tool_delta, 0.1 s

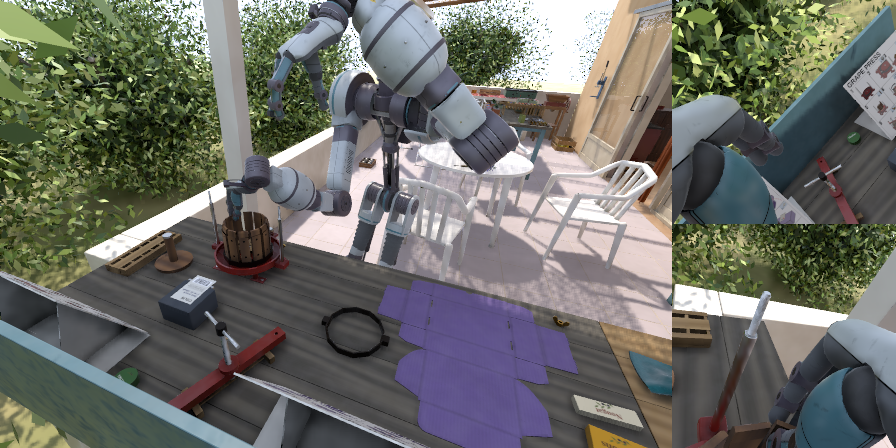R -364 556 1031, -18 98 0, -56 -10 82, 6, tips 21 43 153, 30 69 155, 6 70 154. L -73 109 711, 0 100 0, 67 0 74, 119, tips 21 14 152, 30 -130 154, 6 -130 154. Base. Camera 743, 2 49 87, 100 -4 0

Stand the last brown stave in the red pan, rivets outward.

R501500500500500500501t500500500i500501500m500500500 L500499500 B500500500
